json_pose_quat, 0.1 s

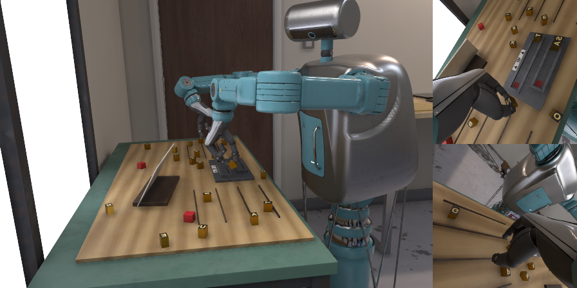R 461 -315 81, 6 11 -99, -84 54 1, 27, tips 15 18 124, 15 76 126, 6 44 74. L 431 71 81, -46 14 -88, -79 39 48, 9, tips 15 -29 124, 16 -61 125, 7 -44 63. Base. Camera 587 1141 401, -10 -97 -24, -99 12 -4
{"right": {"position": [0.461, -0.315, 0.081], "rotation": [0.053, -0.476, 0.877, 0.036], "gripper": 0.027, "thumb": [0.015, 0.018, 0.124], "index": [0.015, 0.076, 0.126], "middle": [0.006, 0.044, 0.074]}, "left": {"position": [0.431, 0.071, 0.081], "rotation": [0.164, 0.518, -0.818, -0.188], "gripper": 0.009, "thumb": [0.015, -0.029, 0.124], "index": [0.016, -0.061, 0.125], "middle": [0.007, -0.044, 0.063]}, "base": [0.000, 0.000, 0.000]}

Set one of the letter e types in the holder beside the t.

{"right": {"position": [0.468, -0.373, 0.080], "rotation": [0.035, -0.390, 0.920, 0.019]}, "left": {"position": [0.420, 0.008, 0.081], "rotation": [0.124, 0.597, -0.773, -0.175], "gripper": 0.000, "thumb": [0.017, -0.041, 0.121], "index": [0.018, -0.050, 0.122], "middle": [0.007, -0.045, 0.062]}}
